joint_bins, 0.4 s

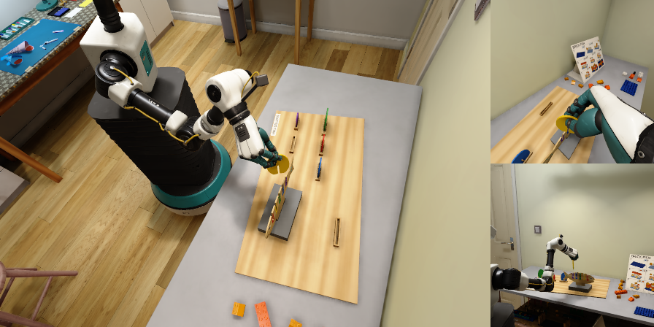R joints 65 22 88 -16 -105 75, 614 -477 272, 55 0 -83, 3 -100 1, 0, tips 14 38 124, 23 50 125, 5 52 125, -10 43 56, -22 42 51. Torso joints 219. Base. Camera 641 -863 864, -15 52 -84, 99 7 -14

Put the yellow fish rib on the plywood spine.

141 133 90 99 129 163 0 128 128 128 128 128 128 127 127 128 128 128 128 128 128 128 128 128 128 128
